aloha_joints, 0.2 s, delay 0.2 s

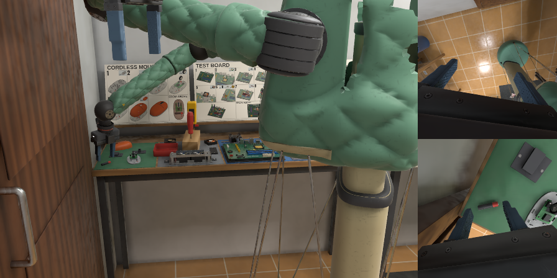R joints 85 31 -115 82 -102 60 -99, 893 -178 26, 16 -6 -99, -39 -92 0, 58. L joints 101 -13 63 141 -120 -100 -133, 298 529 534, 0 0 -100, 0 -100 0, 110. Torso joints 815. Base. Camera -25 1104 581, 31 -90 -30, -95 -32 -1
[1.757, -0.235, 1.096, 2.463, -2.088, -1.743, -2.317, 1.00, 1.490, 0.535, -2.012, 1.429, -1.773, 1.040, -1.729, 0.53, 0.815, 0.000, 0.000, 0.000]

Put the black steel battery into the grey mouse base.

[1.757, -0.235, 1.096, 2.463, -2.088, -1.743, -2.317, 1.00, 1.478, 0.530, -2.018, 1.419, -1.786, 1.033, -1.724, 0.53, 0.815, 0.000, 0.000, 0.000]
